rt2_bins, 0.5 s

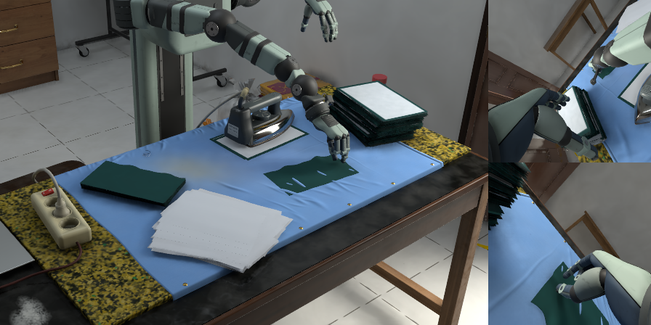R 743 -18 20, 21 0 -98, 98 -1 21, 5, tips 12 27 104, 13 53 106, 5 37 62, -8 34 55. L 482 129 251, 0 0 -100, -100 0 0, 81, tips 13 10 103, 18 -89 104, 3 -89 105, -11 -90 102. Camera 1774 -1211 892, -66 56 -50, 63 77 2

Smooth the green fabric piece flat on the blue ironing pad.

0 127 128 121 128 128 128 234 129 129 128 127 128 128 128 128 128 128 128 128 128 128 128 128 128 128 0 128 128 128 128 128 128 128 128 128 128 128 128
